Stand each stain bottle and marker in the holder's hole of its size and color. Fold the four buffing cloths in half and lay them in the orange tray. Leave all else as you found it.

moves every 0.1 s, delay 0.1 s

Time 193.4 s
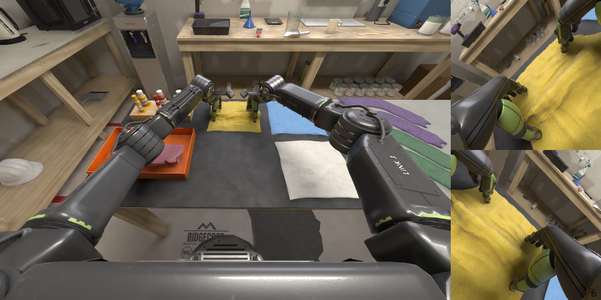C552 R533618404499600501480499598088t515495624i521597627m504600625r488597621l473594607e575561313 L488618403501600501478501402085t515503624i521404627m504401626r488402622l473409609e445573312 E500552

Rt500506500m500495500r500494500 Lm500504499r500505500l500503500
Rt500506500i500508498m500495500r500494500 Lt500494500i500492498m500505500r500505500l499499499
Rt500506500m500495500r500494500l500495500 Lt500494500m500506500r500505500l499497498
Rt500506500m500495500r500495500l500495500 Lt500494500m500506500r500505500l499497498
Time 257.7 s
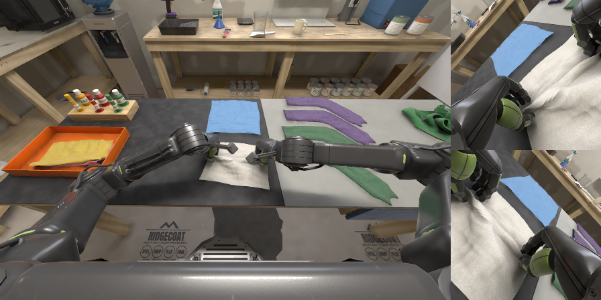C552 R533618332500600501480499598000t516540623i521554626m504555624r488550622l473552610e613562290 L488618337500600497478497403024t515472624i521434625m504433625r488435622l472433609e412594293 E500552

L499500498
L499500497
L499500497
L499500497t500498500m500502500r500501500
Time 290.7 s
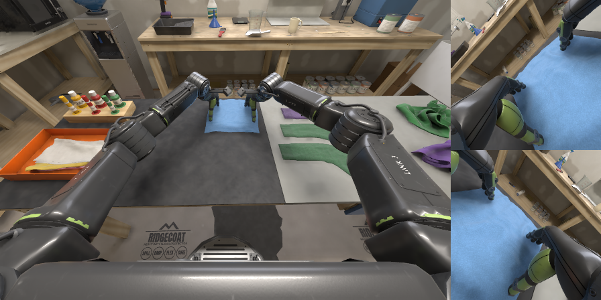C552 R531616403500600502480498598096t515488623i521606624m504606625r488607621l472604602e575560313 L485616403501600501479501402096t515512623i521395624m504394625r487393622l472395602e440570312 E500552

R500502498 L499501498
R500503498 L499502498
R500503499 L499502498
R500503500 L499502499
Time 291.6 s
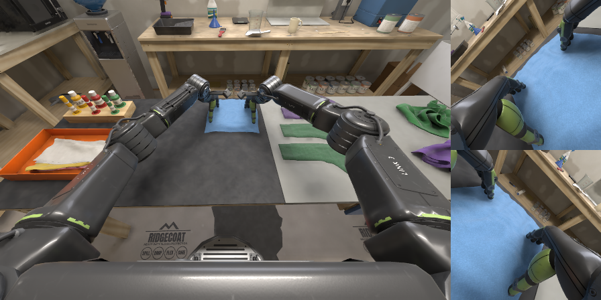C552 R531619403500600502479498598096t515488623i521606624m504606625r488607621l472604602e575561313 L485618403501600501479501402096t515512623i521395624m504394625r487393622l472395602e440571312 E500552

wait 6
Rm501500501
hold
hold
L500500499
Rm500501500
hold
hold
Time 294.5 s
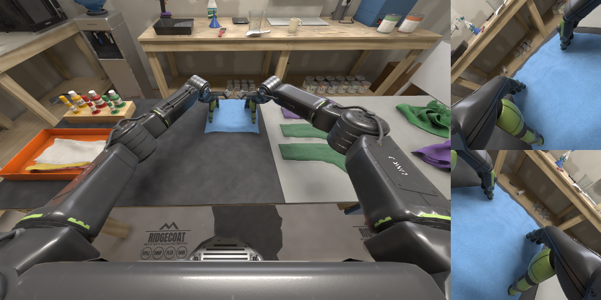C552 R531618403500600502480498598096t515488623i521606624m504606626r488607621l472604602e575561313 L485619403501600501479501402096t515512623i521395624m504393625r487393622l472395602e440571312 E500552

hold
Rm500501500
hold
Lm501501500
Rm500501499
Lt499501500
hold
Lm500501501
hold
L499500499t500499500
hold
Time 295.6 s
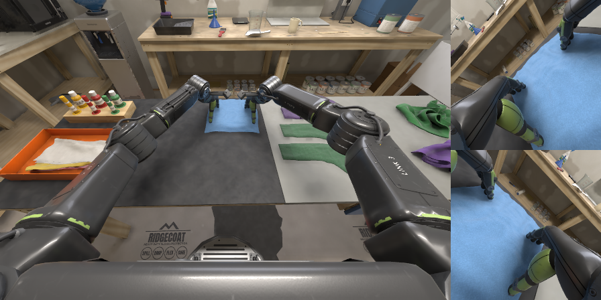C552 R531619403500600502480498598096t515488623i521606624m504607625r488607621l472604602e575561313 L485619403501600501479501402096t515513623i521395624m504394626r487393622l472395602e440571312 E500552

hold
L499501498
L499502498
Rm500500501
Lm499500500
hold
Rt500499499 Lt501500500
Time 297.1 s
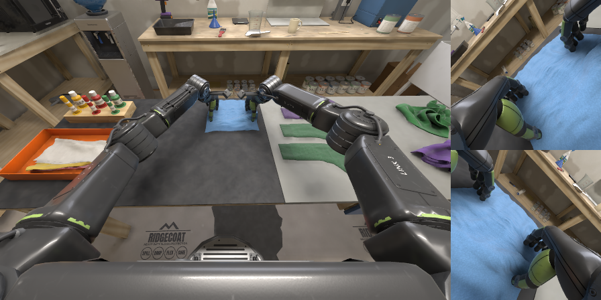C552 R531618403500600501479499598069t515502624i521583625m504588625r488583621l473584609e574561313 L484619404501600501479501402072t515503625i521417626m504415625r487416622l472415609e441571313 E500552

Rm500495500l500499500 Lt500496500i500503500m500505500r500503500l500503500
Rt500503500i500499500m500500499r500496500l500496500 Lt500488500i500504500m500505500
Rt501508500i500498500m500499499 Lt500488500i500504500
Rt501509500i500497500m500499500r500497500l500497500 Lt500487500m500504500
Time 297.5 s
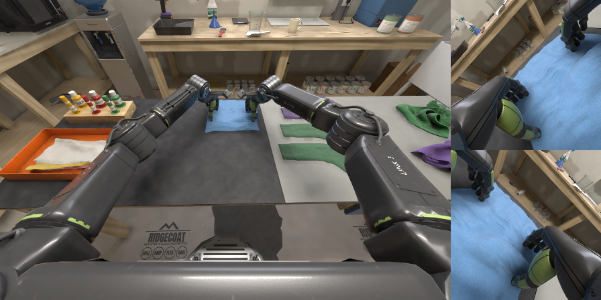C552 R531618403500600501479499598065t515502624i521581625m504583625r488580621l473581609e574561313 L485619403501600501479501402068t515500624i521418626m504416625r487419622l472417609e441571313 E500552

Rt500509500m500498500r500498500 Lt500495501i500503500m500502500r500505500l500504500
Rt500509500i500497500m500497500r500497500l500498500 Lt501492501i500506500m500503500r500506500l500505500
Rt500509500i500497500m500497500r500496500l500497500 Lt501492501m500503500l500505500
Rt500509500i500497500m500497500l500497500 Li500504499
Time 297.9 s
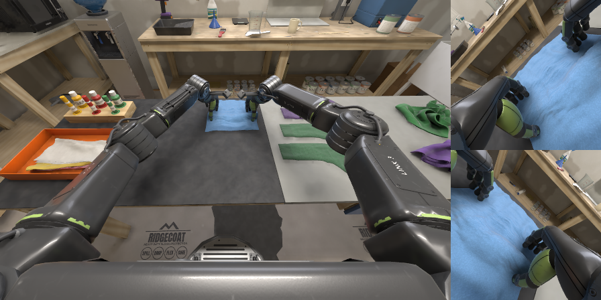C552 R531618403500600501479499598059t515506624i521577625m504581625r488577622l473579609e574561314 L484619404501600501479501402062t514497625i521422626m504419625r487424622l472422609e441571313 E500552

Rt500509500i500497500m500497500r500497500l500497500 Lt501491500i500503499r500501500
Rt501509500i500497500m500497500r500497500l500497500 Lm500501500r500501500l500501500
Rt501510500i500497500m500497500l500497500
Rt501508500r500497500l500497500 Lt501491500i500501500m500502500r500502500l501502500
Rt500506500m500498500l500497500 Lt501490500i500502500m500503500r500502500
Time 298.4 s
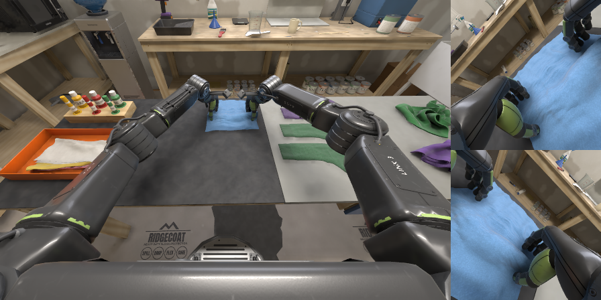C552 R531618403500600501480499598049t515510624i521572625m504576625r488572622l473573609e574561314 L484619404501600501479501402057t515496624i521425625m504421625r487426622l472424609e441571313 E500552

Ri500499500r500497500 Lr500502500l500502500
Rl500498500 Li500502500m500503500r500502500l500502500
Lt501490500i500502500r500502500l500502500
Rt500504500 L500502500m500503500l500502500
Rl500499500 Lr500502500
Lt500492500l500502500
Lt500493500r500502500l500502500
Lt500494500
L500501499
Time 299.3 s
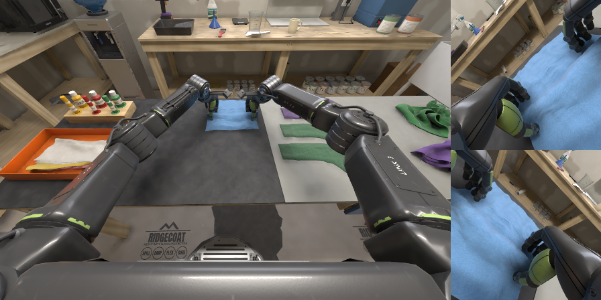C552 R531618403500600501480499598049t515510624i521571625m504575625r488569621l472570609e574561314 L484619404501600501479501402051t515493624i521429625m504425625r487431622l472429609e441571313 E500552

Lt500495500
Ri500501500 Lr500501500
Ll500501500
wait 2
R500500500500500501500 L500501500500500500500
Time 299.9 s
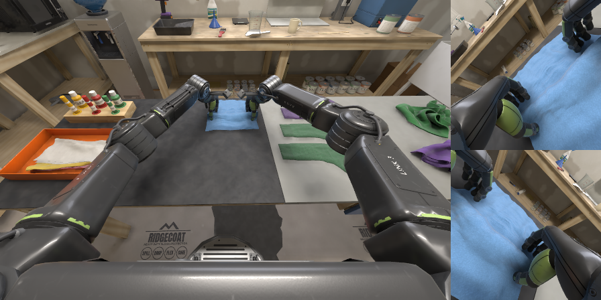C552 R531618403500600501479499598049t515509624i521572625m504575625r488569621l472570609e574561314 L485619403501600501479501402051t514493624i521429625m504426625r487432622l472430609e440571313 E500552

R500500500499500501500
R499500500498500500500 L500501500499500500500
R499499500498500500500 L499500500498500500500
R500499499496500500500i500499500m500499501r500499500l500499500 L499500500496500500500m500501500
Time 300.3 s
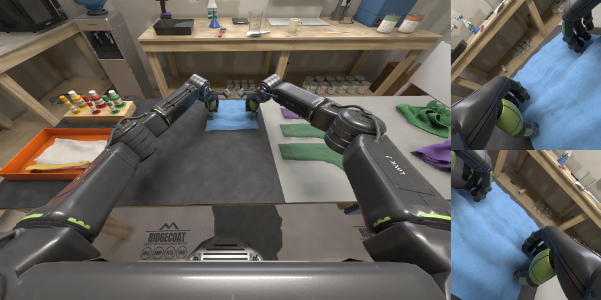C552 R531618403500600499480501598045t515513624i521571625m504574625r488569621l472570609e573561314 L485619403500600499479499402048t515491624i521429625m504426625r487432622l472430609e441570313 E500552

R500499499495500500500t500502500r500498500 L499500499496500500500t500498500i500501500r500501500l500501500
R500499497 L499500497496500500500t500498500r500502500l500502500
R499500493498500499500i500499500m500498500l500499500 L499500496496500500500m500501501
R500500491t500501500i500499500r500499500 L500500494
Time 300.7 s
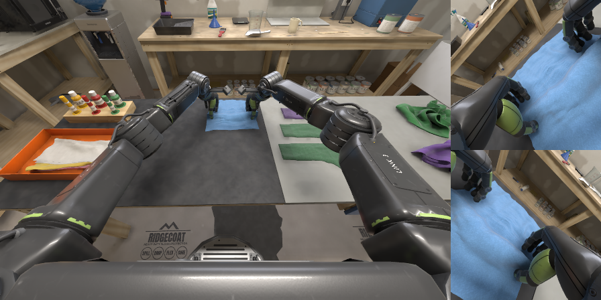C552 R531618402500600494480506598043t515515624i521571625m504575625r488567621l472569609e571560314 L485618403501600493478494403045t515488624i521430625m504426625r488434622l472432609e446567313 E500552

R500501491499500500500l500499500 L500501492t500499500
R500501492t500499500i500509500m500505500r500512500l500514500 L499501492i500501501m500503500r500501500
R499500492t500498500i500510500m500508500 L499502492l500501500
R499500492m500508500r500511500 L499502492t500499500m500504499e493501499
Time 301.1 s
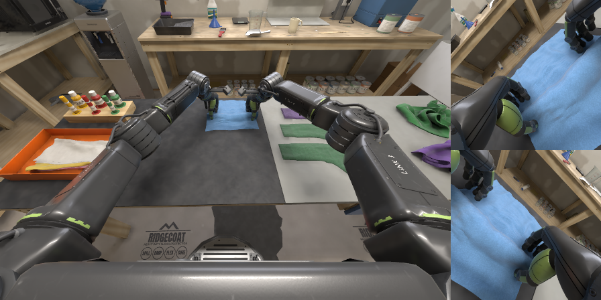C552 R531618400500600494480506598046t515515624i521574625m504577625r488572622l472576610e574560313 L485618401500600493479494403044t515487624i521430625m504426626r488435622l472432609e443568313 E500552

R499500492r500506500 L499502492t500498500i500502500r500501500l500502500
R499501492 L499501493m500504500
R499501492 L500501493t500498500m500503500r500502500
R498501492 L499501493i500504499l501501500
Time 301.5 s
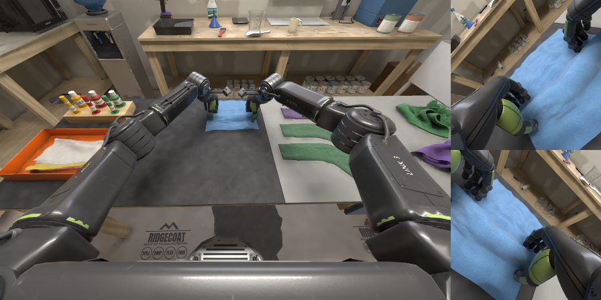C552 R531618398500600494480506598055t515513624i521580625m503585625r488581622l472583609e577560313 L485618399500600493479494403041t515485624i521429626m504429625r488436622l472434609e440569313 E500552

R499501492m501496501 L499501493t500498500m500502500r500502500l501502500
R499501492m501495501 L499501493i500504499
R499501493m501493500 L500501494l500501500
Rm501492500 Lt500499500i500504500m500501500r500501500l500501500
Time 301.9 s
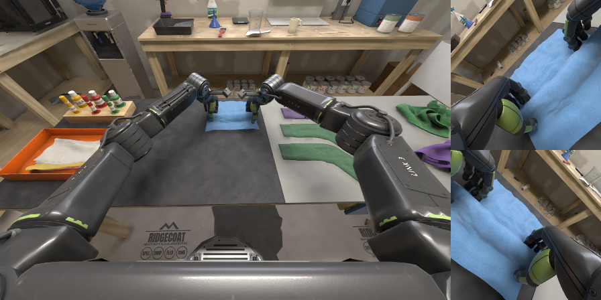C552 R531617396500600494480506598055t515513624i521580625m504586626r488581622l472583609e579560312 L485618397501600493479493403037t515484624i521431625m504431625r488438622l473436609e437570312 E500552

R500502496m500492500 L499501497
L499501497t500499500m500502500
Rm500494499 Lt500498500i500501500m500503500r500501500l500501500
Li500502500
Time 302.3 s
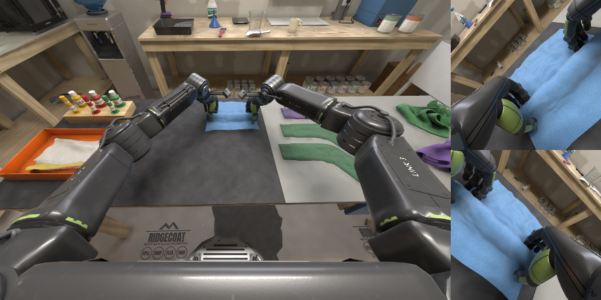C552 R531618395500600494479506598053t515513624i521580625m504581626r488581622l472583609e580560312 L485618397501600493479493403035t515482624i521434626m504431625r488439622l473437609e437570312 E500552

R500501497m500495499 Lr500502500l500501500
Rm500496500 Lt500498500i500503500m500502500l500502500
Lm500502500r500502500
Rm500498500 Li500504499l500502500
Rm500498500 Lt500498500m500502500r500502500
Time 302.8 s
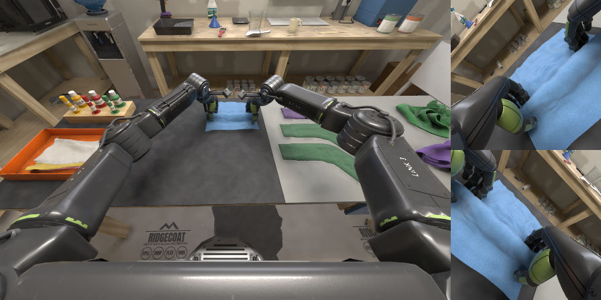C552 R531618395500600494479506598051t515513624i521580625m504578625r488581622l472583609e580560312 L485618397501600493479493403031t516480624i521434626m504435625r488441622l473439609e437570312 E500552

R500501498500500500500m500499500 L500501497500500500500i500504499l500501500
R500500498501500500500 L500501497501500500500l500501500
R500500497503500500500m499500501 L500500497503500500500i500503500m500501500r500501500l500501500
R500500497505500500500 L500500497505500500500t499499500m500502500l500501500
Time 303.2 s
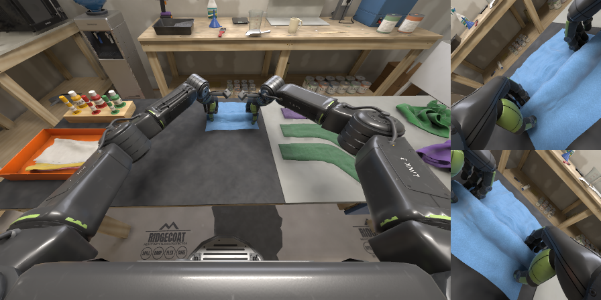C552 R531618395500600496479504598052t515513624i521580625m504578625r488581622l472583609e581560311 L485618397501600495479496402027t516479624i521438625m504436625r488443622l472440609e435571312 E500552

R500500498506500500500m499500501 L499500497506501500500r500501500l500501500
R500500498506501500500m500501500 L499499498507501500500t500498500i500501500m500502500r500501500l500501500
R500499498505500500500 L500499498506500500500t500498500i500502500m500502500r500502500l500502500
R500499498504500500500m500502500 L500499498504500500500
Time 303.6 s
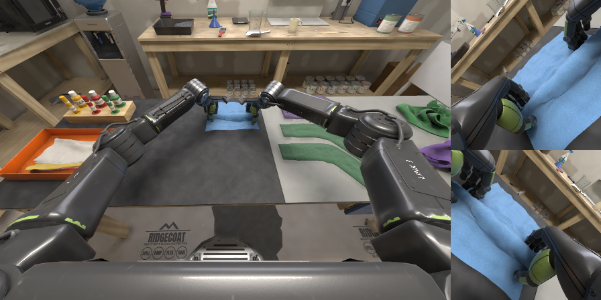C552 R531618395500600504480496598052t515513624i521580625m504579626r488581622l472583609e584561310 L484618397500600504478504403025t515478625i521439625m504438625r488444622l472442609e432574311 E500552

R499500499503500500500 L500500499t500497500i500502500m500502500l500502500
R499500499m500501500 L500500500501500499500r500501500
Lt500497500r500501500l500501500
Lt500496500i500502500m500501500r500502500l500501500
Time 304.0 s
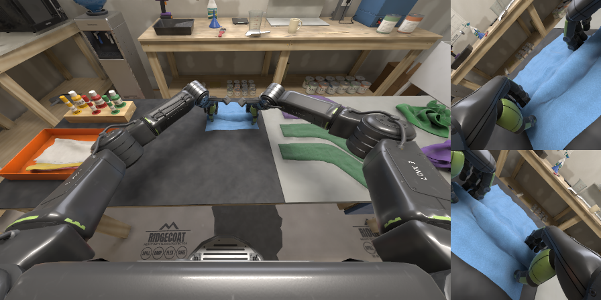C552 R531618395500600507479493598052t515513624i521580625m504580626r488581622l472583609e585561310 L485618397501600506478506403023t515478625i521442625m504440625r488445622l472444609e430575310 E500552

Lm500501500l500502500
Rt501487500i500512500m500512500r500512500l500511498 Lt500499500i500497501m500497501r499497501l499497501
Rt501472498i500523500m500524500r500520500l500520494 Lt500512502i500480504m500481503r499482504l495481502
Rt501466495i500522500m500524500r500522500l500519493 Lt500526500i500463501m500470502r499460502l498464499
Rt501470492i500513499l500511495 L499501499t501526500i500461498m500468500r500458499l501461494
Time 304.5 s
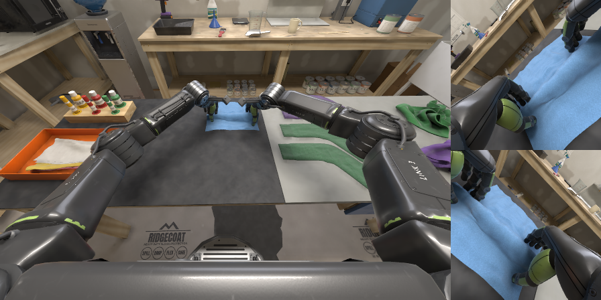C552 R531618395500600507479493598084t515499625i521598626m504597626r488596622l472598606e585561309 L485618397501600506478507403035t515480626i521430629m504429628r487436625l469433612e430575310 E500552

R500500498i500504499r500507499 Lt501531496r501471497l503476494
Lt501527494m500485497r501486497l503489495
Rt500506503 Lt501522493m500492498l501494497
Rt499510505r500501500 Lt501515495
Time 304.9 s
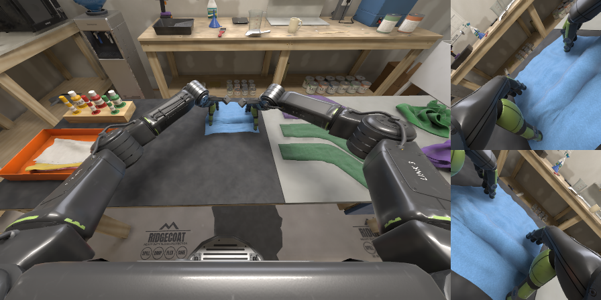C552 R531618394500600507479493598096t516477618i521605624m504607626r488606621l472604602e586561309 L485618396501600506478506403096t515514622i521398625m504399625r487398622l472402606e430575310 E500552

R499498499t499510505 Lt500507497
Lt500497501
Rt499505502 Lt499490504
Rt500505502 Lt499490504
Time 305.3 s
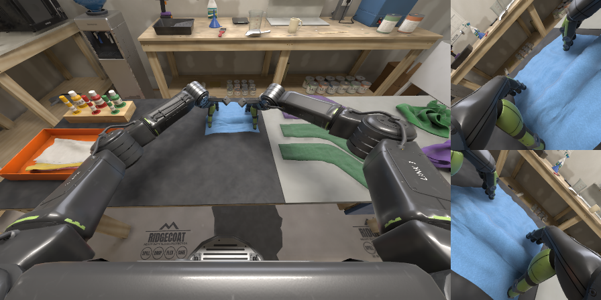C552 R531618394500600507479493598096t515485622i521605624m504607626r488607621l472604602e586561309 L485618396501600506478506403096t516517621i521398625m504398625r487398622l472398604e430575310 E500552

Lt499491503
R500500498t500504501 Lt500492502
R500500497t500503501 Lt500493502
R500500497 Lt500493502
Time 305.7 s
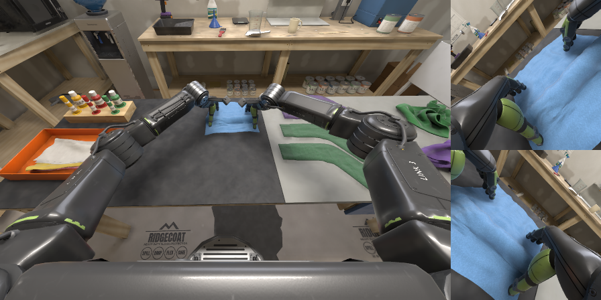C552 R531618394500600507479493598096t515488623i521605624m504607626r488607621l472604602e586561309 L485618397501600506478506403096t515511623i521398625m504398625r487398622l472398604e430575310 E500552

R499500497
R500500496 Lt500494502
R500500496t501500500
R500500496t501498500
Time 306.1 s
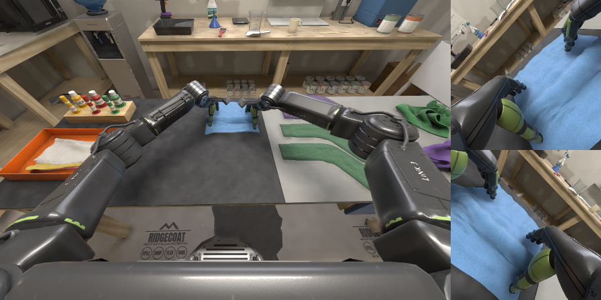C552 R531618393500600507479493598096t514492624i521605624m504607626r488607621l472604602e587561309 L485618397501600506478506403096t515509624i521398625m504398625r487398622l472398604e430575310 E500552

R500500495t501497499 Lt501495501
R500500495t502496499
R500500496t502496499
R499500496
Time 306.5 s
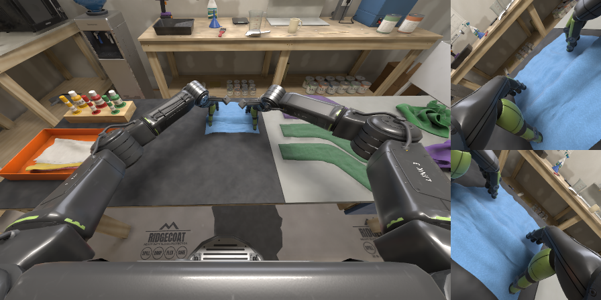C552 R531618392500600507479493598096t515490624i521605624m504607626r488607621l472604602e588561308 L485618396501600506478506403095t515508624i521398625m504398625r487398622l472398604e430575310 E500552

R499500496t501496499
Rt501496499
R500500497
hold
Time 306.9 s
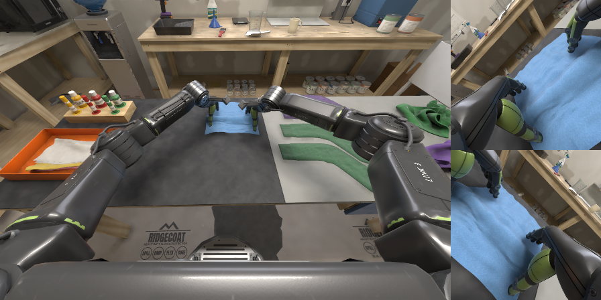C552 R531618391500600507479493598096t515488623i521605624m504607626r488607621l472604602e588561308 L485618396501600506478506403095t515508624i521398625m504398625r487398622l472398604e430575310 E500552

hold
Lt501496501
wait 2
R500498499 L500499499
R500496499 L500498500
R499493499500500500500t500499500 L500496500t502496501
R499489499t499501500 L500494499500500500500
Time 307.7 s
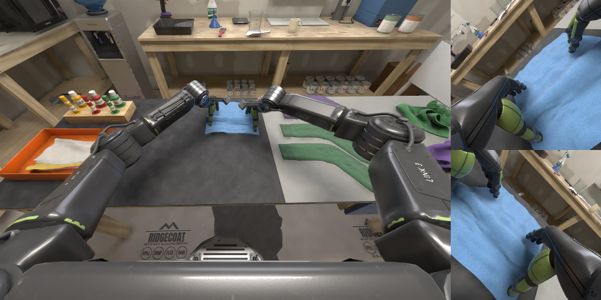C552 R531617390500600506479494598096t516486622i521605624m504607626r488607621l472604602e589561308 L484618397501600506478506403094t515506624i521398625m504398625r487398622l472398604e430574310 E500552

R499487500499500500500 L500492499t501500500
R499487503t500502501 L500490500499500500500t499503499
R499491507499500500500 L501491502t499504499
R500495511 L500493505
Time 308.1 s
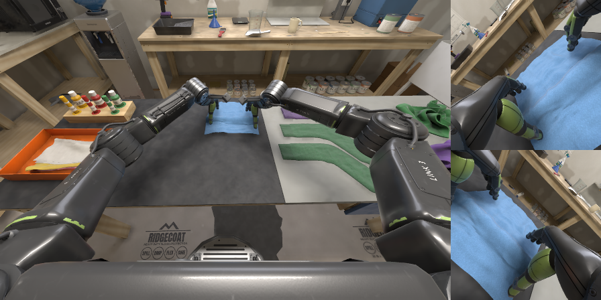C552 R531613391500600505479495598096t515487623i521605624m504607626r488607621l472604602e588559308 L485615397501600505478505403092t516505625i521398625m504398625r487398622l472398604e430573310 E500552

R499498513 L500496507499500500500
R499498513500500500500 L500497507
R499498513 L500499507
R500499513500500500500 L499500507
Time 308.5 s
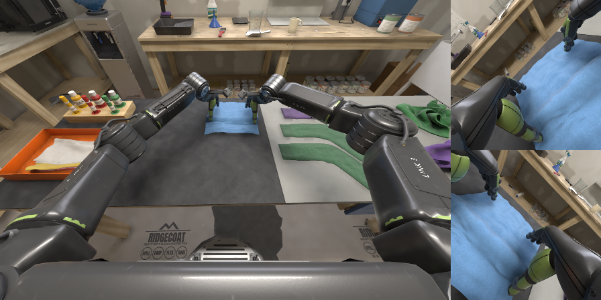C552 R530612396500600504479496598096t516488623i521605624m504607626r488607621l472604602e583558310 L485614400501600504478504403096t515508624i521398625m504398625r487398622l472398604e434571311 E500552

R500500513 L499502506
R500502512 L499504504500500500500
R500506508500500500500 L499506502
R500510503 L499506501
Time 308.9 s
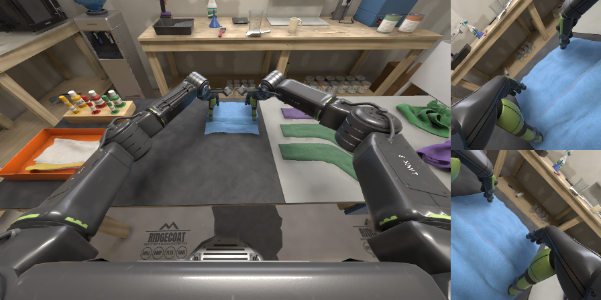C552 R531613402500600504479496598096t516488623i521605624m504607626r488607621l472604602e577559312 L485615403501600503478504403096t515508624i521398625m504398625r487398622l472398604e438570312 E500552

R500510500 L500506499
R500509499 L500505498
R500506499 L499503498
R500503499 L499501498
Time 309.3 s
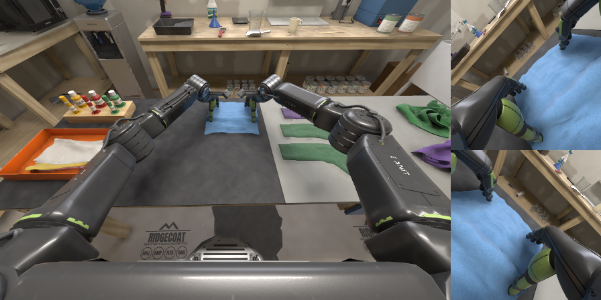C552 R531617403500600503479497598096t516488623i521605624m504607626r488607621l472604602e575561313 L485618403501600503478504403096t515508624i521398625m504398625r487398622l472398604e439571312 E500552

hold
R500500499 L499501499t499500500
hold
Rt499500500
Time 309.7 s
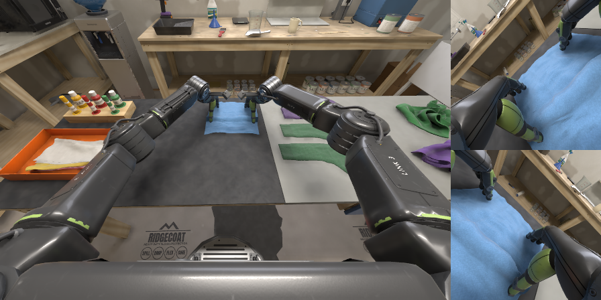C552 R531618404500600503479497598096t515487623i521605624m504607626r488607621l472604602e575561313 L485618403501600503478503403095t516508624i521398625m504398625r487398622l472398604e439571312 E500552

Rt499508501i500495501m500494499r500493500l500496502 L499500499500500500500t499493501i500505500m500506500r500505500l501504502
Rt499514501i500488501m500488499r500487500l501491505 Lt500487500i500511500m500512500r500511500l501509504
Rt500512502i500486501r500487500 Lt500487500i500511499m500512500r500511500l501509504
Rt500516501i500489500m500488500r500488500l500494503 Lt500488500i500510499m500512500r500511500l500509503
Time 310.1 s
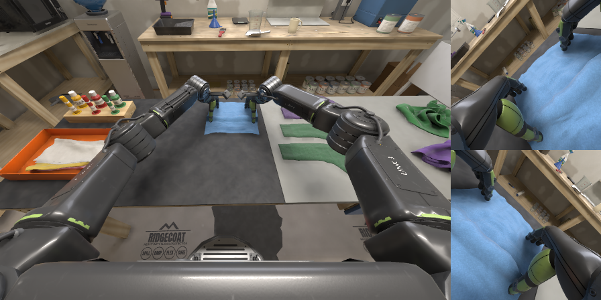C552 R531618404500600503479497598094t515491623i521599626m504601625r488600621l472600604e575561313 L485618403501600503478503402087t515505624i521404626m504404625r487403622l472402606e439571312 E500552

Rt500503501i500489500m500487501r500487500l500492503 Lt500486500i500511500m500511500r500511500l500510502
Ri500490500m500488501r500488500l500491502 Lt500492500i500503500m500501500r500507500l500507501
Rt500506501i500501500m500501500r500496500 Li500505500m500504500l500505500
Rt500512501i500501500m500502500r500499500l500496500 Lt500493500i500503500m500503500r500503500
